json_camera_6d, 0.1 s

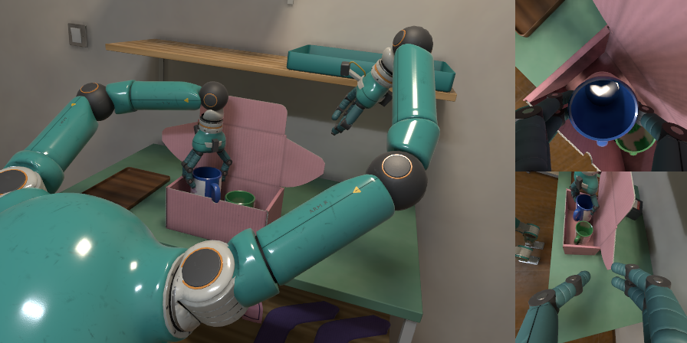R 188 -111 950, -46 55 70, 32 -63 71, 29, tips 0 -24 146, 12 22 147, -12 22 147. L -140 20 1122, -14 88 46, 86 -12 49, 73, tips 0 49 145, 12 -42 146, -12 -41 146. Base. Camera 595, 9 -92 -38
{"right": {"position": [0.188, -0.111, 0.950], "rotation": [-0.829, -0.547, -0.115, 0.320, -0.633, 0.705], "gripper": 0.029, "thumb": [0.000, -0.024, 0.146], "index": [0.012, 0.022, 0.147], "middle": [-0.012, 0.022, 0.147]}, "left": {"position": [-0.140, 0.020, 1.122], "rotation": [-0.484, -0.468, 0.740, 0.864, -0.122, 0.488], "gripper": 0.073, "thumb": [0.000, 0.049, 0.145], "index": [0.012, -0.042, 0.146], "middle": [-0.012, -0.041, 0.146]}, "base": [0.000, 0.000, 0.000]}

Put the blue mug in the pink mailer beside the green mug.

{"right": {"position": [0.187, -0.111, 0.950], "rotation": [-0.829, -0.547, -0.115, 0.320, -0.633, 0.705], "gripper": 0.029, "thumb": [0.000, -0.024, 0.146], "index": [0.012, 0.023, 0.146], "middle": [-0.012, 0.023, 0.146]}, "left": {"position": [-0.143, 0.049, 1.134], "rotation": [-0.484, -0.467, 0.740, 0.864, -0.123, 0.488], "gripper": 0.058, "thumb": [0.000, 0.015, 0.139], "index": [0.012, -0.014, 0.141], "middle": [-0.012, -0.016, 0.142]}, "base": [0.000, 0.000, 0.000]}
